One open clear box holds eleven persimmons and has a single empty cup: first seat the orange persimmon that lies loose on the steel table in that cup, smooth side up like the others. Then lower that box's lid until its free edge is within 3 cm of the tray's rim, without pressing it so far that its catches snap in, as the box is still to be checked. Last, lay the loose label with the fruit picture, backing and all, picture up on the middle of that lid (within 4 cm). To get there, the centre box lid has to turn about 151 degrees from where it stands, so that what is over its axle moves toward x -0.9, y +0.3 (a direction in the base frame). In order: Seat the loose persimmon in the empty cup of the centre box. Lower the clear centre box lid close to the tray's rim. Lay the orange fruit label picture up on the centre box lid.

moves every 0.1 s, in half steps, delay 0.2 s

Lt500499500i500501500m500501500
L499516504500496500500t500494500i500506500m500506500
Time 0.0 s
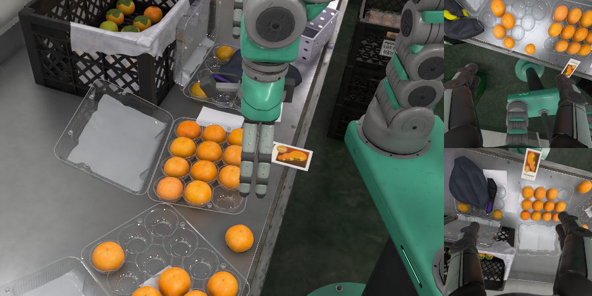C544 R516633489500600500494500400126t500425646i512574647m488574647e578555491 L517633386500600500506500600126t500575645i512426647m488426647e580559386

L501540511500488500500t500488500i500512500m500512500
L502566517500478500500t500488500i500512500m500512500
L503582522500472500500t500490500i500511500m500511500
L503590525500470500500t500493500i500511500m500511500
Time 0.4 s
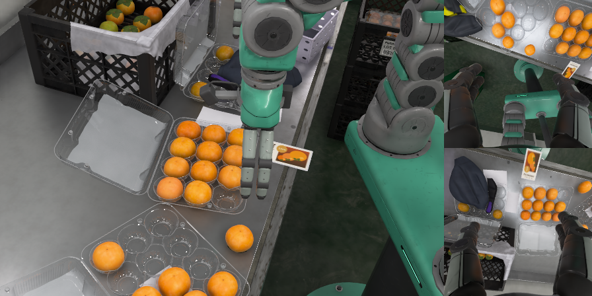C544 R516633489500600500494500400126t500425646i512574647m488574647e578555491 L518639388500600500500500600114t500566646i512435647m488435647e580560387

L502596527500470500500t500495500i500511500m500511500
L502598527500468503500t500495500i500504500m500504500
L504598528500468503500t500494500i500504500m500504500
L502596527502468501500t500493500i500503500m500503500
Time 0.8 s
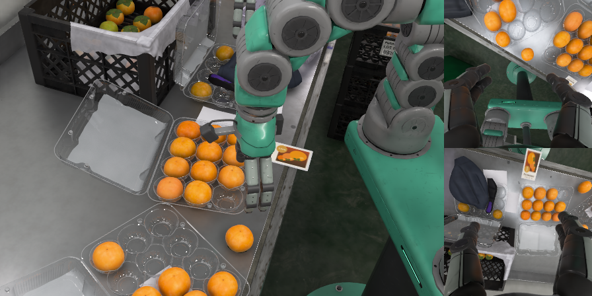C544 R516633489500600500494500400126t500425646i512574647m488574647e578555491 L518658393501600500478500598092t500557646i512448647m488448647e577566393

L502598527500470500500t500496501i500508500m500508500
L503592525499470502500t500501500i500502500m500502500
L503586522500472503500t500498500
L500570520500478503500t500490499i500507500m500507500
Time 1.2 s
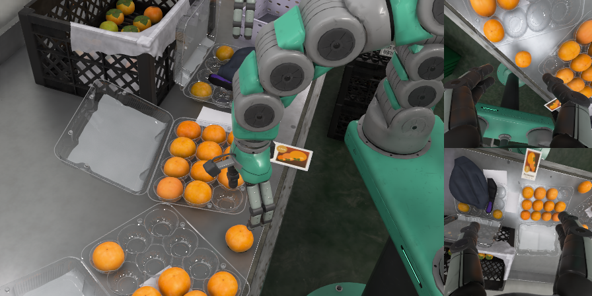C544 R516633489500600500494500400126t500425646i512574647m488574647e578555491 L518679399501600500457501590081t500551646i512453647m488453647e572574400

L502558517500482500500t500479498i500515499m500515499
L501536511500488500500t500499500i500501500m500501500
L502514504t500507500i500493500m500493500
hold
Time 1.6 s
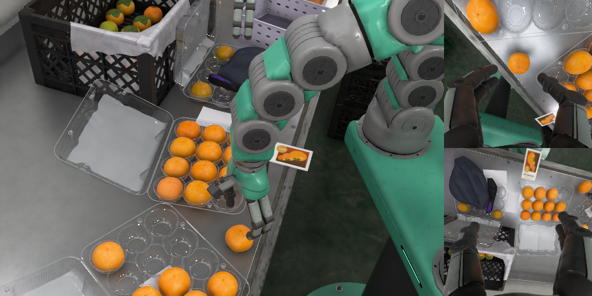C544 R516633489500600500494500400126t500425646i512574647m488574647e578555491 L518693403501600500443501582060t500538645i512462647m488462647e567582406

hold
L500502500t500500499i500500499m500500499e499498492
L499516502t500495500i500505500m500505500
L499532502
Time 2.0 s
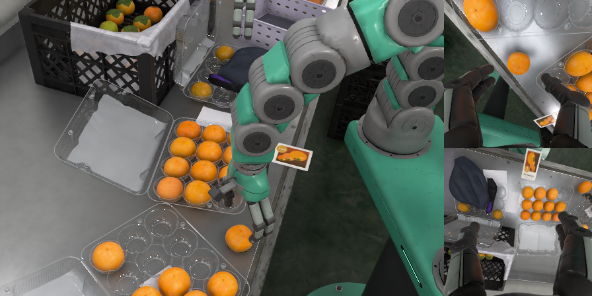C544 R516633489500600500494500400126t500425646i512574647m488574647e578555491 L518694403500600500442500582079t500548646i512453647m488453647e566583406

L497538500t500496500i500505500m500505500
L497538500t500496500i500505500m500505500
L500534500t500496500i500505500m500505500
L503530500t500495500i500505500m500505500
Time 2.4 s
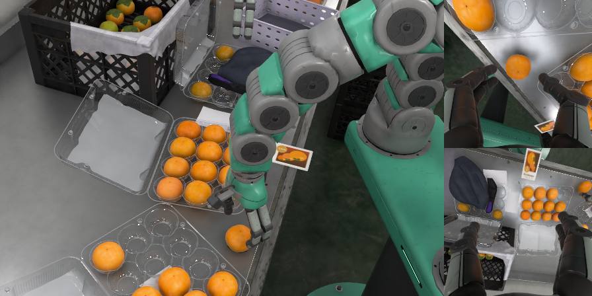C544 R516633489500600500494500400126t500425646i512574647m488574647e578555491 L518700403500600500442500582068t500544646i512458647m488458647e564586405

L503524500t500495500i500505500m500505500
L500520500t500495500i500505500m500505500
L500512500t500495500i500505500m500505500
Lt500495500i500505500m500505500
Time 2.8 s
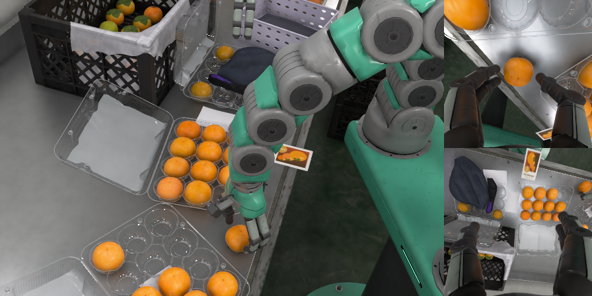C544 R516633489500600500494500400126t500425646i512574647m488574647e578555491 L518706403501600500442500582059t500539646i512463647m488463647e561589406

Lt500495500i500505500m500505500
L500500500t500495500i500505500m500505500
Lt500495500i500505500m500505500
Lt500499500i500501500m500501500
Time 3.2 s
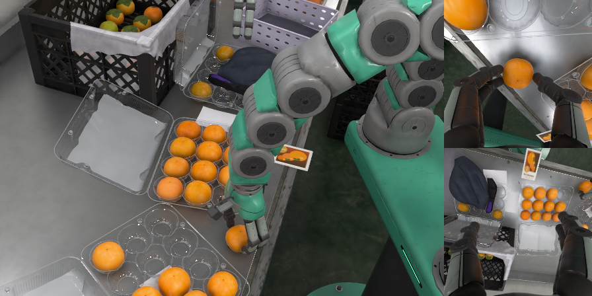C544 R516633489500600500494500400126t500425646i512574647m488574647e578555491 L518707403500600500442500582046t500532646i512470647m488469647e560590406

Lt500495499i500503499m500504499
Lt500491497i500506498m500507498
Lt500488497i500508498m500509498
hold
L500496500t500489497i500509498m500509498
L500480500
L500460503m500509498
L496444515
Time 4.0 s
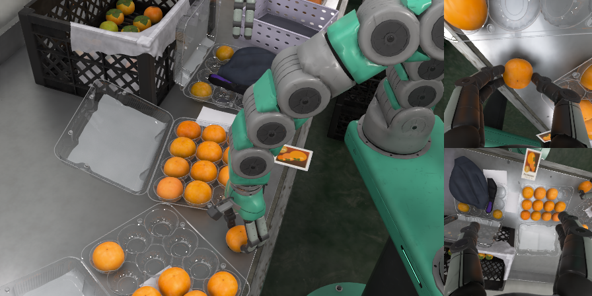C544 R516633489500600500494500400126t500425646i512574647m488574647e578555491 L518707403500600500442500582042t500530645i512471646m488471646e560590406

L491442531
L486464557
L479490580
L481506587
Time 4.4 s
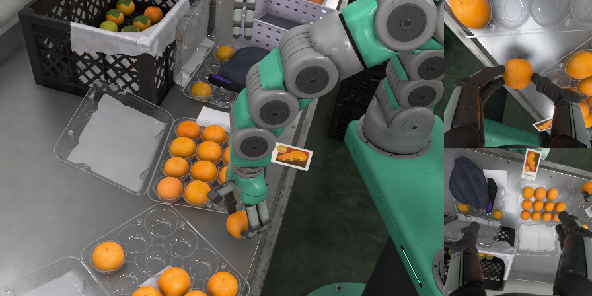C544 R516633489500600500494500400126t500425646i512574647m488574647e578555491 L518697406500600500442500582041t500529645i512472646m488471646e565585408

L483508578
L484506563
L489504544
L494502524
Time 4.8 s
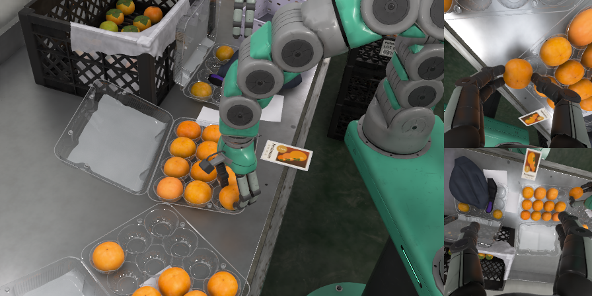C544 R516633489500600500494500400126t500425646i512574647m488574647e578555491 L513696423501600499442501582041t500529645i512472646m488471646e563588420

L498502509
L500500500502500501500
L500500500
L500502500
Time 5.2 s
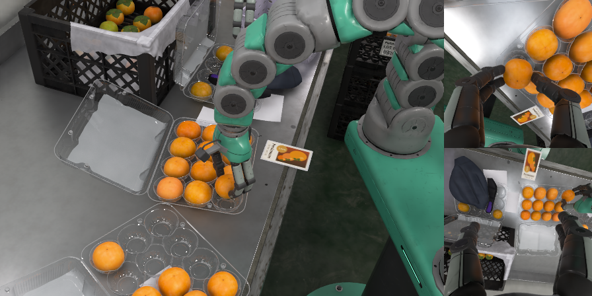C544 R516633489500600500494500400126t500425646i512574647m488574647e578555491 L512697429500600500442501582041t500529645i512472646m488471646e562589423

L500514500
L500526500
L500532500
L501532498
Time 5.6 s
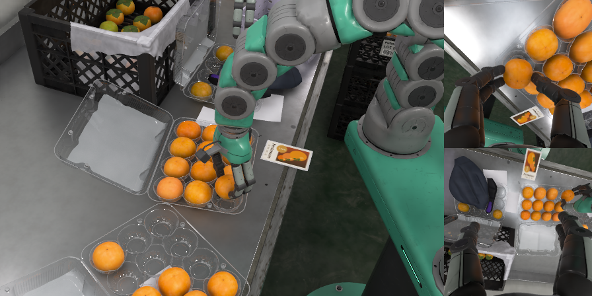C544 R516633489500600500494500400126t500425646i512574647m488574647e578555491 L512698429500600500442500582041t500529645i512472646m488471646e562590423

L501528498
L501522498
L500510500
L499502502
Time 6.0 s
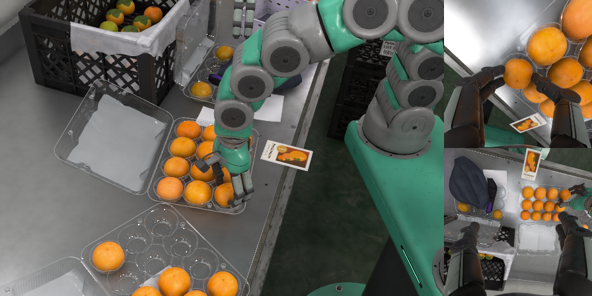C544 R516633489500600500494500400126t500425646i512574647m488574647e578555491 L512705429500600500442500582041t500529645i512472646m488471646e559593424

hold
hold
L500498500t500492499i500506499m500507499
L500496500t500497500i500502500m500502500
L500492500t500501500i500499500m500499500
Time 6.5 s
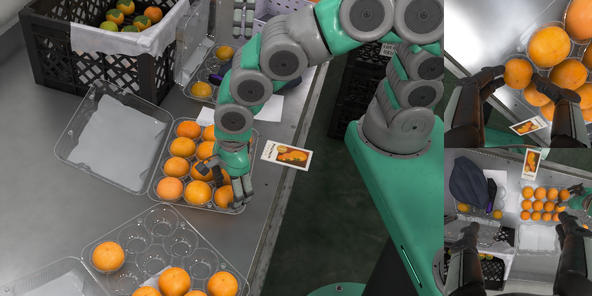C544 R516633489500600500494500400126t500425646i512574647m488574647e578555491 L512706429500600500442500582041t500529645i512472646m488471646e559594424

L500490500i500499500m500499500
L500492500t500502500i500498500m500498500
Lt500502500i500498500m500498500
Lt500506500i500494500m500494500
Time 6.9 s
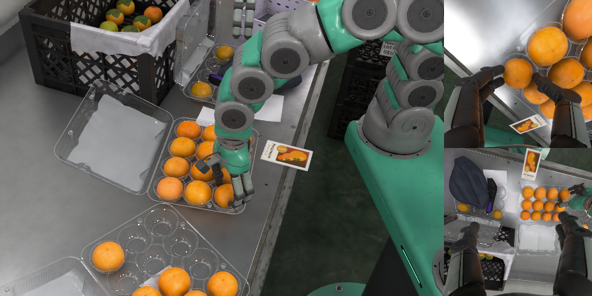C544 R516633489500600500494500400126t500425646i512574647m488574647e578555491 L512705429500600500442500582044t500531645i512470647m488470647e560593424

Li500494500
hold
L500496500
L500480497503502502500t500505500i500494500m500494500
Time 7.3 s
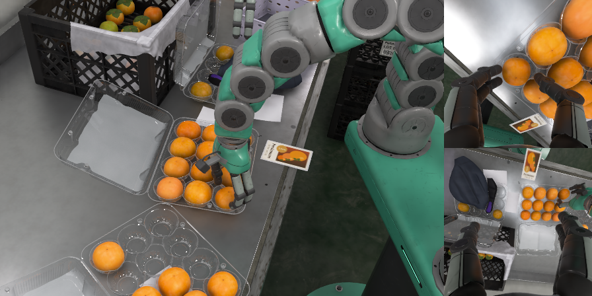C544 R516633489500600500494500400126t500425646i512574647m488574647e578555491 L512704429500600500442500582054t500536645i512465646m488465647e560593424

L498460493507504508500t500505500m500495500
L490442490512506514500
L479434489515508519500e530450438
L462448491520510523500
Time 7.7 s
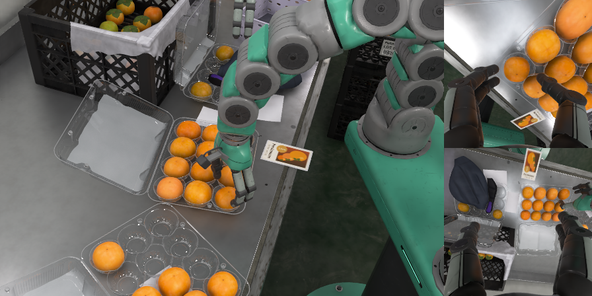C544 R516633489500600500494500400126t500425646i512574647m488574647e578555491 L512699428496600503444495583063t500541645i512460647m488460647e562590422

L448472495523512526500
L438488495522512527500
L435492496522512527500
L434494497524512528500
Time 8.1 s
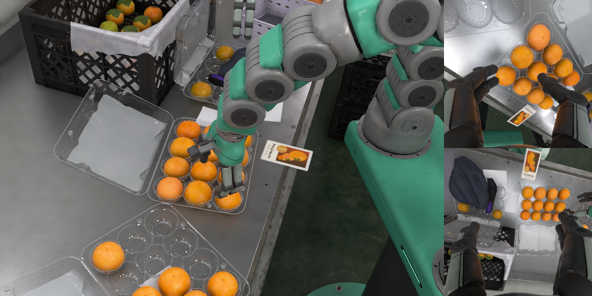C544 R516633489500600500494500400126t500425646i512574647m488574647e578555491 L502689426480596519453474584065t500542645i512459646m488460647e565583407

L433494499525510530500
L433492499525510530500
L434492497524512531500
L432492496524512531500
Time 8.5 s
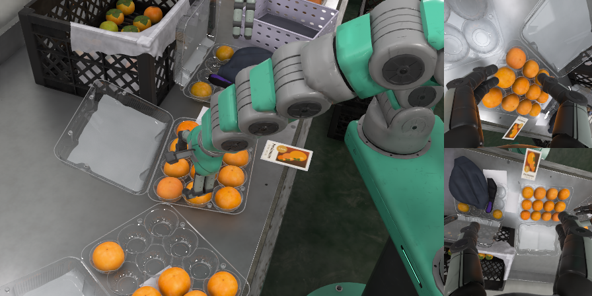C544 R516633489500600500494500400126t500425646i512574647m488574647e578555491 L488688426465586536467452581065t500542645i512459646m488459647e559586389

L433492499525512530500
L431490497524510528500
L434494497524510528500
L436496498524512528500
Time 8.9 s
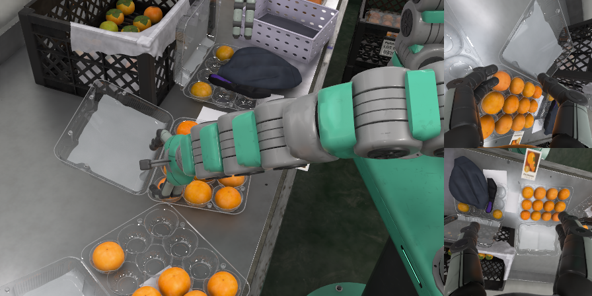C544 R516633489500600500494500400126t500425646i512574647m488574647e579555491 L473685426452570553486434574065t500542645i512459646m488459647e553597368

L434498497525512530500e479606451
L434500497525512530500e477598474
L431500495524510528500e468582496
L433510502522508527500e457570517
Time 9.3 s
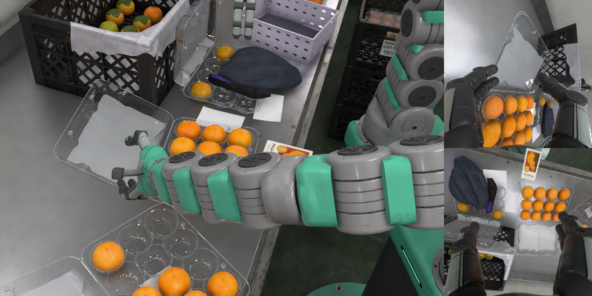C544 R516633489500600500494500400126t500425646i512574647m488574647e579555491 L459683425446550568506422562065t500542645i512459646m488459647e548617355

L434522507520508523500e449570534
L437530510515506519500e446566544
L444546517510504513500e447560550
L455552519507500508500e450552545
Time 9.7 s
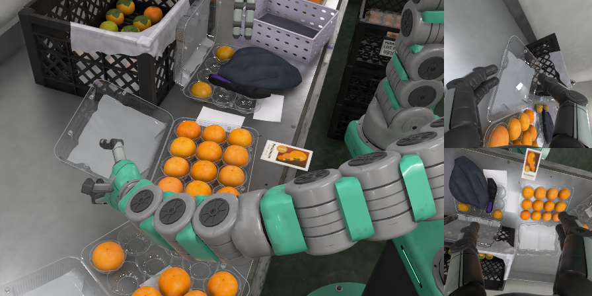C544 R516633489500600500494500400126t500425646i512574647m488574647e579555491 L446686426445530578524417549066t500542645i512459646m488459647e539632357

L468546516e463538532
L482528514e478520519
hold
L499502502
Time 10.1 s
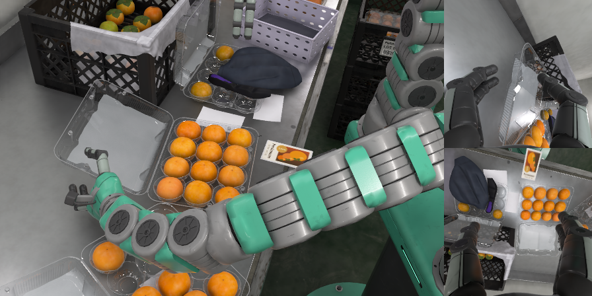C544 R516633489500600500494500400126t500425646i512574647m488574647e579555491 L437695429444524579529416546066t500542645i512459646m488459647e528642366

hold
hold
L501502518
L504506541e491494518
